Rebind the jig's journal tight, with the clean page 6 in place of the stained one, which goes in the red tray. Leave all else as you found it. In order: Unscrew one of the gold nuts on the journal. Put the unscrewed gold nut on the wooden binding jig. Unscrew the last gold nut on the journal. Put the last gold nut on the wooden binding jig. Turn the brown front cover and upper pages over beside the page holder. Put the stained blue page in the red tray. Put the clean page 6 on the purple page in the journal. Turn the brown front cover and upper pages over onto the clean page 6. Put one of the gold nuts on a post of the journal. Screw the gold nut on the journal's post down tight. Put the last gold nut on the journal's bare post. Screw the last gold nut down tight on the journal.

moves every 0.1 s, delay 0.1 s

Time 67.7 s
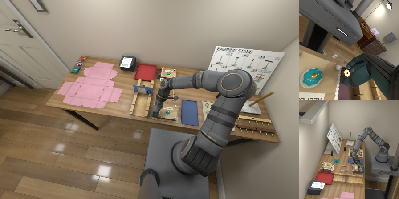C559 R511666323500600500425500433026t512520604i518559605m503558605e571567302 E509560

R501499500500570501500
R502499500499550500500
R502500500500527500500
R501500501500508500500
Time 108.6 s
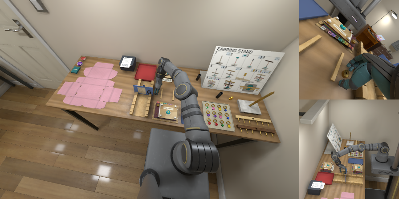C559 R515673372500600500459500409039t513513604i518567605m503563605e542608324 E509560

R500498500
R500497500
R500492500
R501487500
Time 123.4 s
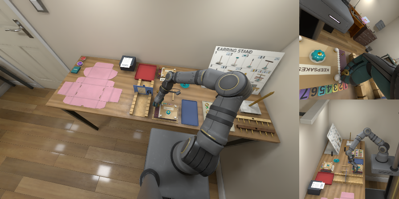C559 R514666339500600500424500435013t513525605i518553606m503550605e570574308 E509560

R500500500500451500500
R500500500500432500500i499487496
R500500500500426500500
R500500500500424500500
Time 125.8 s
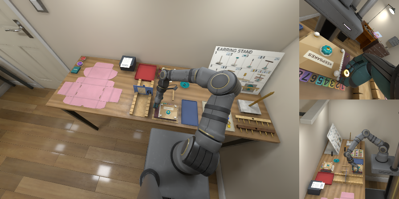C559 R514666339500600500441500419029t513518605i518562605m503559605e567577311 E509560

Ri500497500
R500500500500501500500
hold
hold
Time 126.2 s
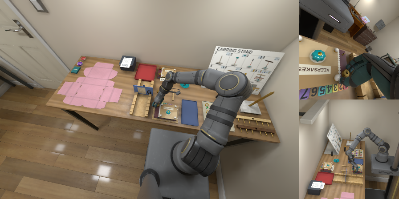C559 R514666339501600500424500435028t513519605i518560605m503559605e570574308 E509560

R501500500t500504499i500498500m501497500
Rt500506499i500496500m501495500
Rt500506500m500495500
Ri500496500m500495500
Rt500498500i500496500m500495500
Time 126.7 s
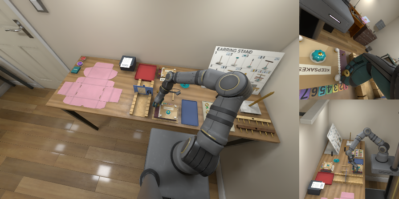C559 R514666339500600500424500435020t513523604i518556605m504555605e570574308 E509560

Ri500496500m500495500
Ri500501500m500495500
Rt500507499i500498499m500499499
Rt501513497i500495498m500498498
Rt501517495i500491497m500496497
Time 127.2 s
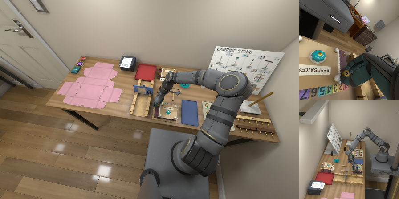C559 R514666339500600500424500435016t513523604i518553605m503551605e570574308 E509560

R500500500500496500500t501514496
R500499500500475500500t500511497i500493498
R500499500500451500500t500508498i499495499m500497499
R500499500500432500500
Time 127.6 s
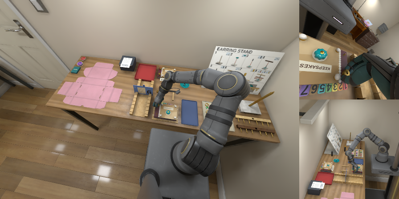C559 R514666339500600500434500425014t513525604i518553605m503551605e569575309 E509560

R500500500500425500500t500510497i499493498
R500500500500424500500t500512497i500492498m501496499
R500500500500424499500t500513496i500491497m501496498
R500499500500424499500
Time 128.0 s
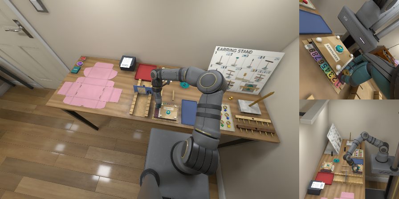C559 R514667339499600500514500401014t513525604i518553605m503551605e558581316 E509560

R500499500500427499500m500496498
R500499500500448500500
R500499500500473500500
R501499500500492500500
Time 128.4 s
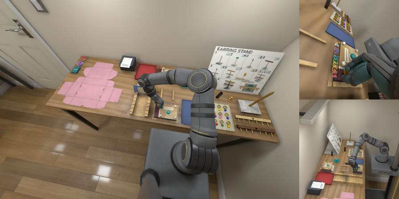C559 R514666339500600500580500440013t513526604i518553605m503551605e548579317 E509560

hold
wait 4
R502499500
hold
hold
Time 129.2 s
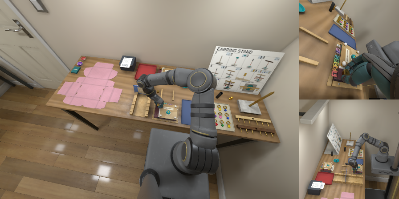C559 R514666339500600500580500440013t513526604i518553605m503551605e548579317 E509560

hold
R501499500500503500500t500510497i499493498m500497499
R501499500500509500500t500503499i500498499m500499499
R501499500500529500500t500499500i500501500m500501500e509507502
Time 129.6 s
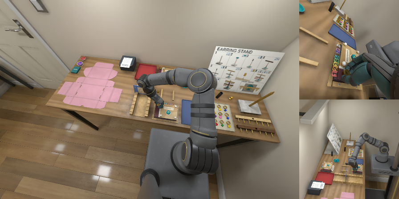C559 R514666339500600500578500438014t513525604i518553605m503551605e548579317 E509560

R501499500500550500500t500499500i500501500m500501500
R501500500500567500500t500498500i500502500m500502500
R501500500500572500500t500498500i500503500m500503500
R501500500500574501500t500497500i500504500m500504500
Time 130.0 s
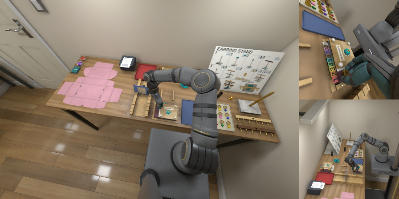C559 R514666339501600500533500406018t513523604i518555605m503553605e552581318 E509560

R500499500500574501500i500502500m500504500
R501499500500574501500i500501500m500504500
R501499500500570500500i500501500
R501499500500550500500t500499500
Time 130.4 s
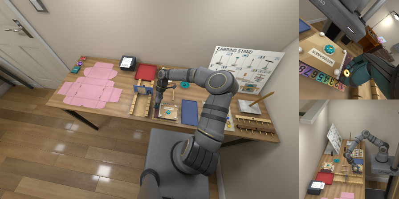C559 R514666339501600500441501419025t513521604i518558605m503558605e567576311 E509560

hold
R500500500500508501500m501501500
hold
hold
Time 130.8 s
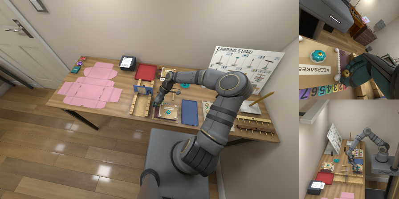C559 R514666339501600500424500435026t513520604i518559605m503559605e570574308 E509560

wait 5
R500500500t500504500i500496500m500496500
hold
Rm500496500
Rt500503500i500496500m500496500
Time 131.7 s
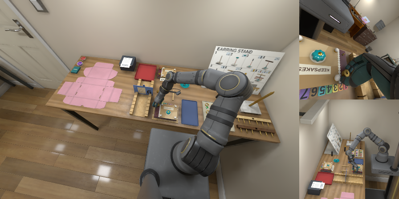C559 R514666339500600500424500435021t513522604i518556605m504557605e570574308 E509560

Rt500498500i500496500m500496500
Ri500496500m500496500
Ri500501500m500496500
Rm500496500
Ri500499500m499500500
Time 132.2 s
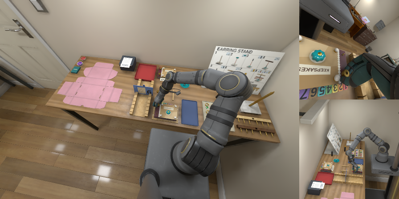C559 R514666339500600500424500435018t513521604i518554605m504551605e570574308 E509560

Rt500506499i500495499m500499499
Rt501512498i499491498m500497499
Rt501515496i499490497m500496498
Rt501508498i499493498m500497499
hold
R500499500500487500500
R501500500500463500500t500508498
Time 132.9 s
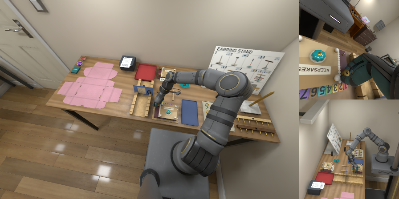C559 R514666339500600500424500435014t513524604i517552605m503550605e570574308 E509560

R500500500500440500500
R501500500500428500500t500509498
R500500500500424499500t500511497i500492497
R500499500500424499500t500512497i500491497m500497499
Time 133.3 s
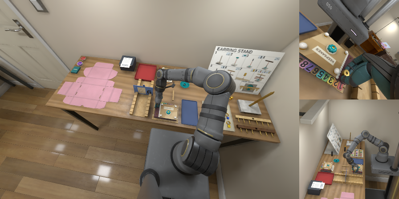C559 R514666339500600500480500402014t513524604i517552605m503550605e563579314 E509560

R500499500500424499500t500512496m500497498
R500499500500424500500t500514496i500490497m500495498
R500499500500437500500e482495500
R500499500500460500500
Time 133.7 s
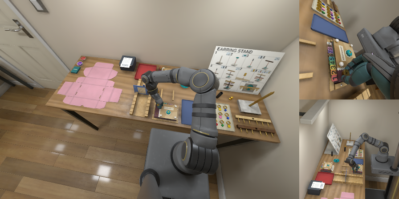C559 R514666339500600500571500429013t513525604i518552605m503549605e549580318 E509560

hold
hold
hold
R500500500500503500500t500510498i499492498m501497499
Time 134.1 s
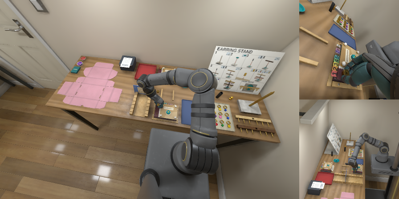C559 R514666339500600500580500441013t513525604i518552605m503549605e549580318 E509560

R500500500500509500500t500503499i500497499m500499499
R501500500500529500500t500499500i500501500m500501500
R501500500500551500500t500499500i500501500
R501500500500567500500t500498500i500502500m500502500
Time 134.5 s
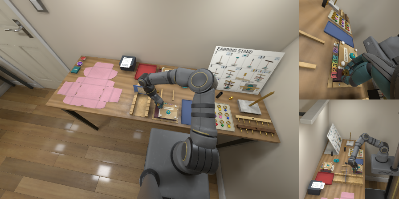C559 R514666339500600500568500427016t513523604i519553606m503551605e549580318 E509560

R501500500500573500500t501498500i500503500m500503500
R501500500500574500500t501495500i500506500m500506500
R501499500500574501500t500496500i499507500m500507500
R500499500500573501500t500498500i499507500
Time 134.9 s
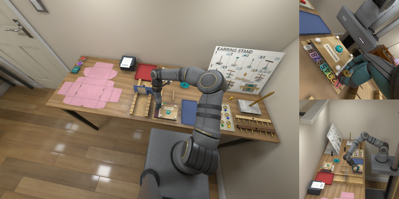C559 R514666339501600500490500401023t513520604i519556605m503555605e558581316 E509560

R501499500500569501500
R501499500500549500500i499501500
R501500500500526500500i500498500
R500500500
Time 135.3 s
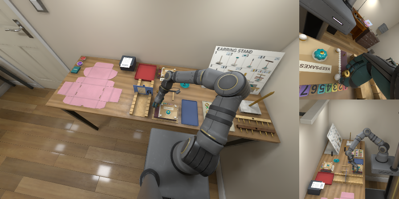C559 R514666339501600500426500433028t513519604i517562605m503559605e570575309 E509560

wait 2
Rt500502500i500497500m500498500
Rt500504500i500495500m500496500
Ri500495500m500496500
Rt499504500i500495500m500496500
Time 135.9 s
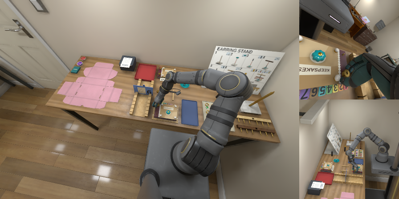C559 R514666339500600500424500435022t513521604i518556605m503557605e571574308 E509560

Rt499504500i500495500m500496500
Ri500495500m500496500
Rt500498500i500499500m500496500
Rt500498500m500495500
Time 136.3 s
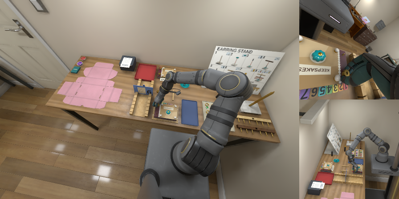C559 R514666339500600500424500435017t513522605i518553606m503551605e571574308 E509560

Ri500500499
Rt501507499i500494499m501499500
Rt501512498i499491498m501499499
Rt501508499i500493499
R501500500500496500500t501508498i499493498m500498498
R501500500500476500500t501510497i499492497m500497498
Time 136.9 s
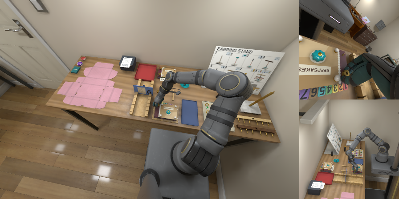C559 R514666339500600500424500435015t513524605i518552606m504551605e570574308 E509560

R501500500500451500500
R500500501500432500500i500492497
R500500500500425500500
R500500500500424500500t500511497i500491497
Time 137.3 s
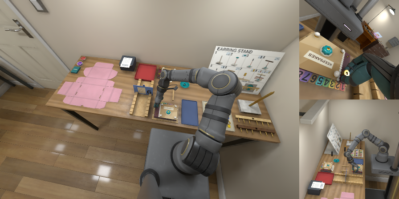C559 R514666339500600500459500409014t513524604i517552606m503550605e565578313 E509560

R500500500500424499500t500513496i499489496m500497499
R500499500500424499500t500514496
R500499500500428499500
R500499500500448500500e486495500
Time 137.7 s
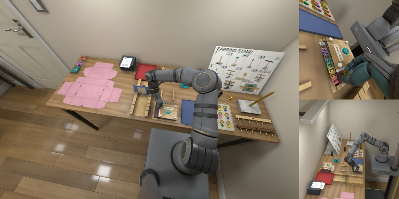C559 R514666339500600500546500411013t514524604i518552605m503550604e552581318 E509560

hold
R500500500500491500500
hold
hold
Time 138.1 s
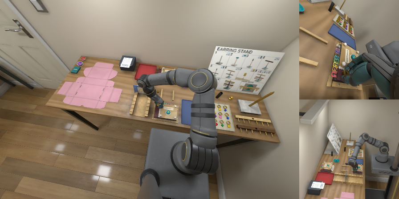C559 R514666339500600500580500440013t513525604i518552605m503550605e549580318 E509560

R500499500500503500500t500510497i500491497
R500499500500509500500t500503499i500497499m500499500
R501500500500529500500t500499500i500501500m500501500
R501500500501551501500t500499500m500501500
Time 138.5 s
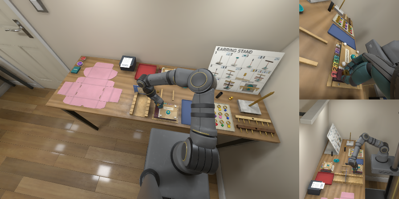C559 R514666339501600500578499438014t513524604i518552605m503550605e549580318 E509560

R501500500501567501500t500498500i499502500m500502500
R501499500500573501500t501498500i500503500m500503500
R501500501499573500500t500495500i500507500m500507500
R501499501499574500500t500496500i500507500
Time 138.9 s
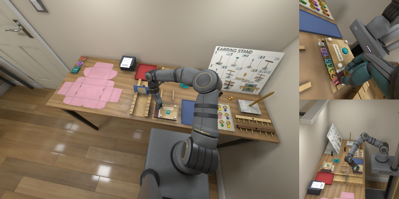C559 R514666339500600501512501401020t513521604i518555605m503553605e558581316 E509560

R501499500500574500500t500499500
R501499500500570501500
R501499500500549501500i500499500
R501500500500526501500
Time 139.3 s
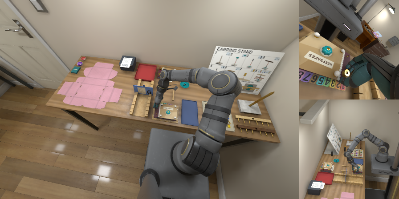C559 R514666339501600500433500426028t513519604i518561605m503559605e570575309 E509560

hold
hold
hold
Rt500502500i500497500m500497500
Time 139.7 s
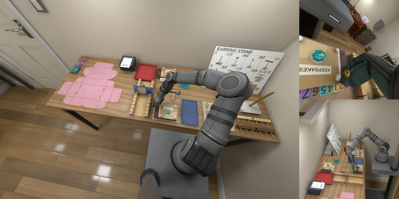C559 R514666339500600500424500435026t513520604i518559605m503558605e571574308 E509560

Rt500505500i500495500m500495500
Ri500494500
Rt500504500i500494500m500495500
Rt500504500i500499500m500495500
Rt500501500m500495500
Rt500502500i500496499m500499500
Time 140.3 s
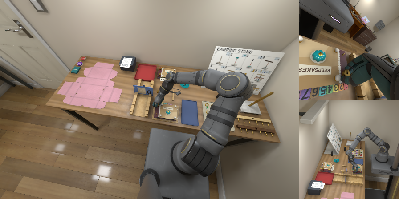C559 R514666339500600500424500435016t513524605i518554606m503552606e571574308 E509560

Rt500507498i500492498m501498499
R501500500500496500500t500511497i499490497m501497498
R500500500500475500500
R500499500500451500500m500496498
R500499501500432500500
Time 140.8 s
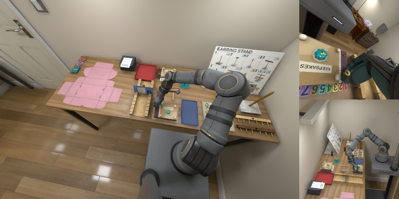C559 R514666339500600500434500425014t513525604i517553605m504552605e570575309 E509560

R500499500500425499500t501512496i500491497
R500499500500424499500t501514496i500490497m500495498
R500499500500424499500t501515495i500489497
R500499500500424500500
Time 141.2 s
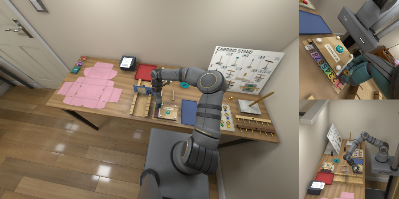C559 R514666339500600500525500403013t514526604i518552605m503551605e555581317 E509560

R500499500500427500500e476495501
R501499500500448499500
R501499500500472499500
Rt500512496i499491497m501496499
